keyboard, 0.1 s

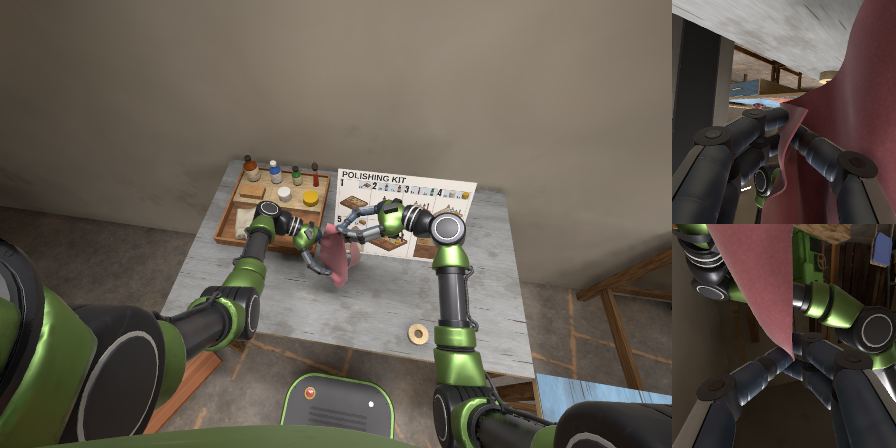R 18 623 372, -97 23 -12, 12 -2 -99, 0, tips 0 -1 144, 12 5 147, -12 4 147. L -24 834 355, 53 43 -73, 81 0 59, 0, tips 0 6 146, 12 -5 146, -12 -1 147. Base. Camera 977, 0 85 52, 100 0 0

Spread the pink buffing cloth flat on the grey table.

R> d8 w2 k2 e5 j2 L> a1 r3 w4 i1 q1
